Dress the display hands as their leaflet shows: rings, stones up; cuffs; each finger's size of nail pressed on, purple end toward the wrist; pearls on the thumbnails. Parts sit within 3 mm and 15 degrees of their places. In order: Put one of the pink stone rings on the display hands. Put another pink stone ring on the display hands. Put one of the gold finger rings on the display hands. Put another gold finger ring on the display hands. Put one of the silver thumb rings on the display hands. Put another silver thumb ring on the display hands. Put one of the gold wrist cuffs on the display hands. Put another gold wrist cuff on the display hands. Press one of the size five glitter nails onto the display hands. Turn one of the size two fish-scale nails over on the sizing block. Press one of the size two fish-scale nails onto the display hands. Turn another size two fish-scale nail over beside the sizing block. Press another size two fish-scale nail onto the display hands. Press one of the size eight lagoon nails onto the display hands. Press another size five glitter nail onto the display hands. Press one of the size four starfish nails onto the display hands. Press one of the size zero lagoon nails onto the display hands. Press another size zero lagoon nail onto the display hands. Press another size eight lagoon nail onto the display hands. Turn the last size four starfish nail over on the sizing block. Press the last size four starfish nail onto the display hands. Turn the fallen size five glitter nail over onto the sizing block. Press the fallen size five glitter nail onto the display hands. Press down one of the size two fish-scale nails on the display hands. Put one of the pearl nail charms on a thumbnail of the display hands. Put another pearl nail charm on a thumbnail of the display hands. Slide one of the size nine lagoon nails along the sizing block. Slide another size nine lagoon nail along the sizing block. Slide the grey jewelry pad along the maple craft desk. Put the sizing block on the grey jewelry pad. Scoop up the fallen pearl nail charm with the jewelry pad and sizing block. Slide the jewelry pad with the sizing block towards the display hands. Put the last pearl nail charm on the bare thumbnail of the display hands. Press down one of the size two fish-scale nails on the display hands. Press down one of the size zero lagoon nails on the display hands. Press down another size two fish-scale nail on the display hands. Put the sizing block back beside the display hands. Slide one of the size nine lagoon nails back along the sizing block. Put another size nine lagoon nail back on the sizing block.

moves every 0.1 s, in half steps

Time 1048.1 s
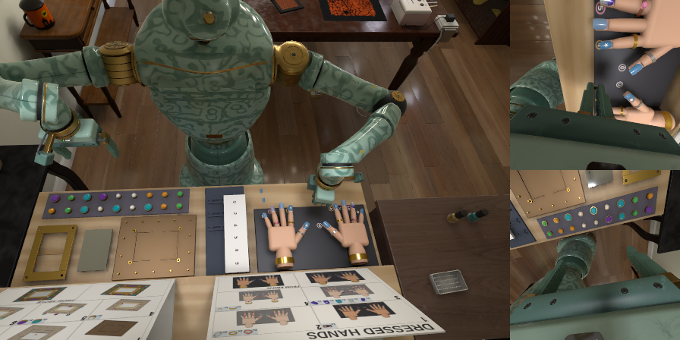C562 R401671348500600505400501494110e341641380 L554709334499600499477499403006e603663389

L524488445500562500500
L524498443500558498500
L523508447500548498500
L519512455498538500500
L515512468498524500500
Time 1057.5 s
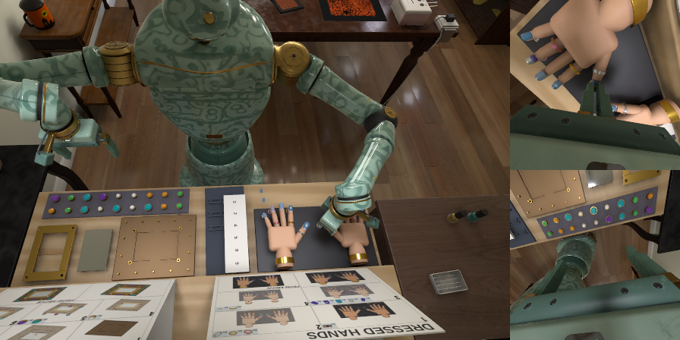C562 R401671348500600505400501494110e341641380 L562713317499600499432499427006e597668380

L500494500
L500488500
L500486502
L500488502
L500496500
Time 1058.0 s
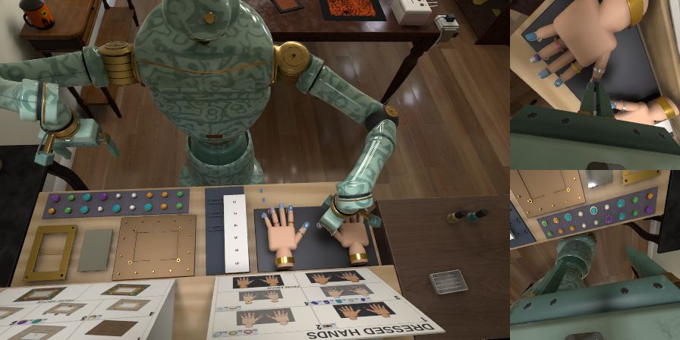C562 R401671348500600505400501494110e341641380 L562710317499600499432499427006e597667380

L500504500
L500508502
L500508502
hold
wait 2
L500500500
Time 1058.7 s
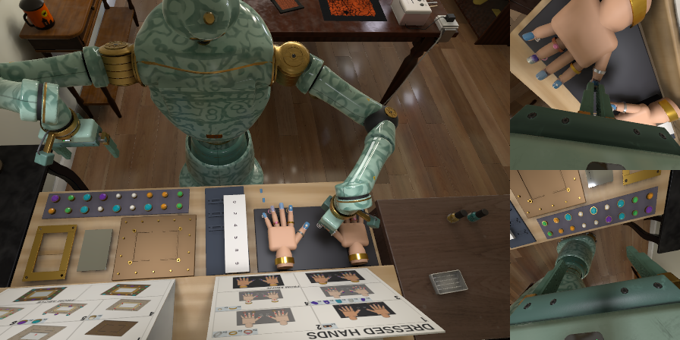C562 R401671348500600505400501494110e341641380 L562712317499600499432499427006e597668380

L500502500
hold
L500502502
L500502502
L500502502
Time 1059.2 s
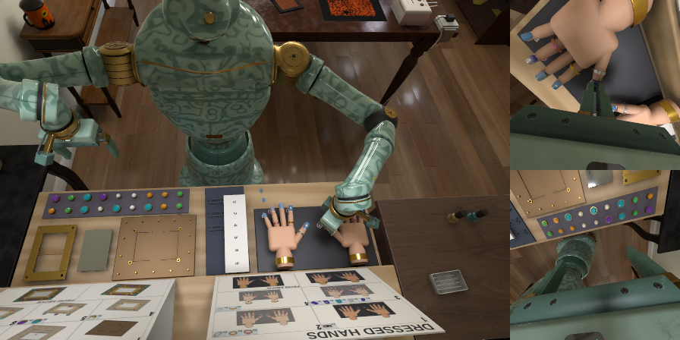C562 R401671348500600505400501494110e341641380 L562713317499600499432499427006e597668380

L500504500
L500504500
L500506502
hold
L500506500
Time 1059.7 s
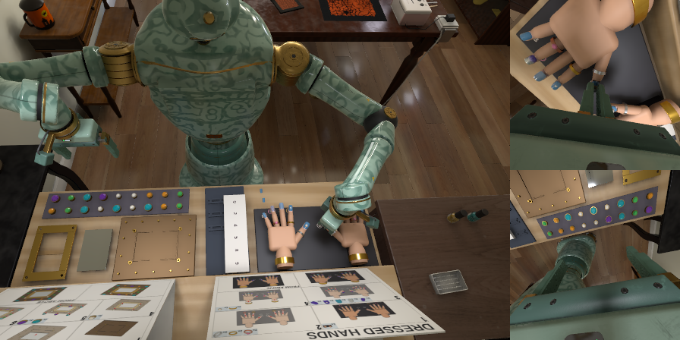C562 R401671348500600505400501494110e341641380 L562713317499600499432499427006e597669380

hold
hold
hold
hold
hold
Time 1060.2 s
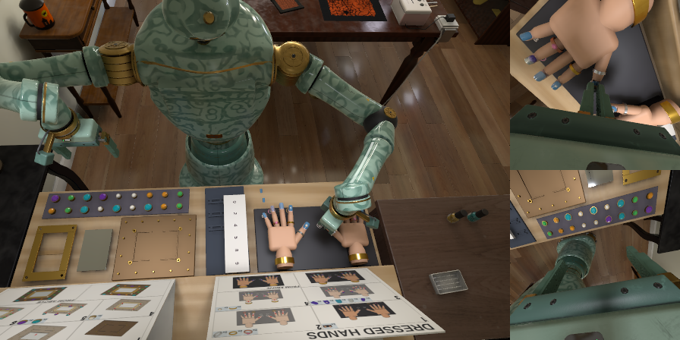C562 R401671348500600505400501494110e341641380 L562713317499600499432499427006e597669380

L500506500
hold
hold
hold
hold
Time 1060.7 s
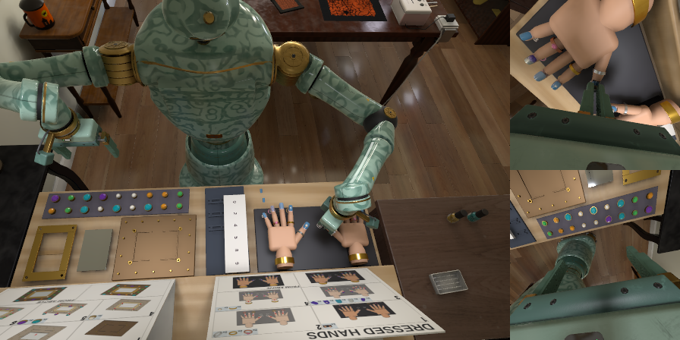C562 R401671348500600505400501494110e341641380 L562713317499600499432499427006e597669380

hold
hold
L500504500
hold
hold
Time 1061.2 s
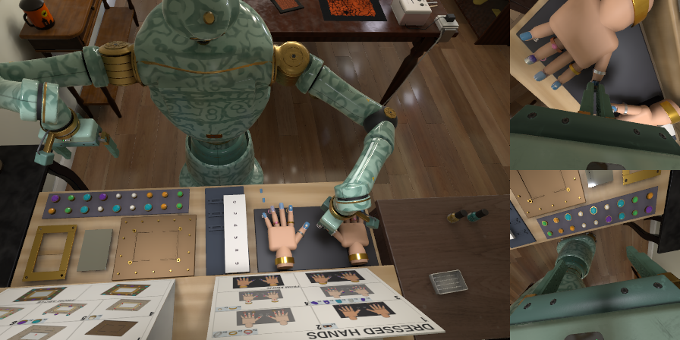C562 R401671348500600505400501494110e341641380 L562713317499600499432499427006e597669380

L500502500
hold
L500500500
hold
L500498500
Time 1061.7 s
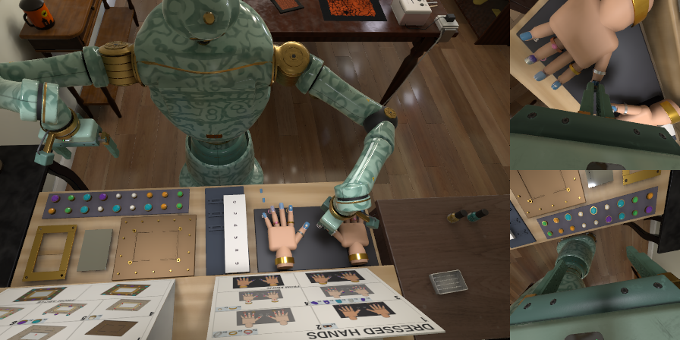C562 R401671348500600505400501494110e341641380 L562713317499600500432499427006e597669380

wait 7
L500498502
hold
hold
hold
hold
hold
L500498500
hold
hold
hold
hold
hold
L500498502
hold
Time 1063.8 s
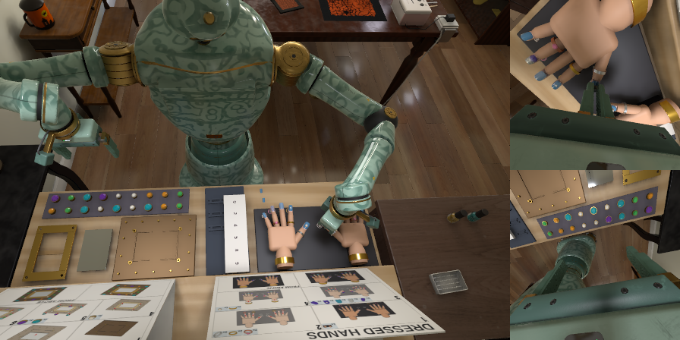C562 R401671348500600505400501494110e341641380 L562713317499600499432499427006e597668380

hold
hold
hold
hold
hold
L500498500
hold
hold
hold
hold
hold
L500498502
hold
hold
hold
L500498500
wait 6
L500498502
hold
hold
hold
hold
hold
L500498500
hold
hold
hold
hold
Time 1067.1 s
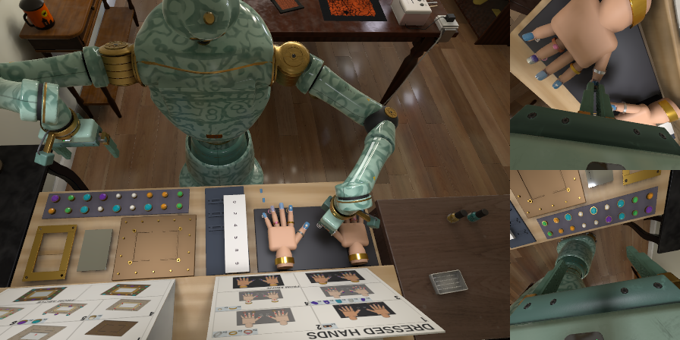C562 R401671348500600505400501494110e341641380 L562712317499600500432499427006e597668380

L500490502
L500482502
L500476500
L498474500
L500478502
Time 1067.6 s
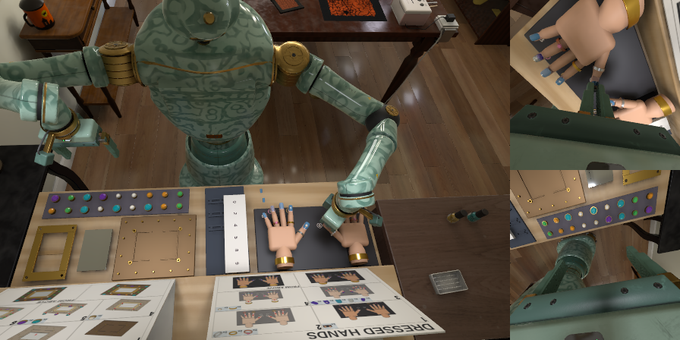C562 R401671348500600505400501494110e341641380 L562707317499600499432499427006e597666380

L500486502
L500500500
L500514500
L500524502
L500524502
